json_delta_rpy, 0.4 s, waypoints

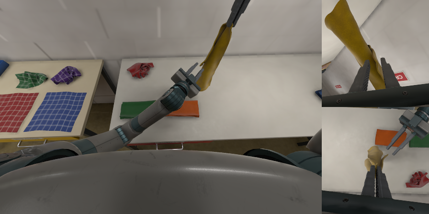R 596 -267 1323, 0 0 -100, 7 100 0, 4. L 556 -190 1137, 82 -56 -15, 56 72 41, 30. Base. Head 0 62. Camera 120 -2 1547, 47 0 -88, 0 -100 0

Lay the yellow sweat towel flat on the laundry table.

{"right": {"position": {"x": -0.1, "y": -0.1, "z": 0.1}, "rotation": {"roll": 0.0, "pitch": 0.0, "yaw": -0.1}, "grip": 0.01}, "left": {"position": {"x": 34.5, "y": -19.9, "z": -3.6}}}
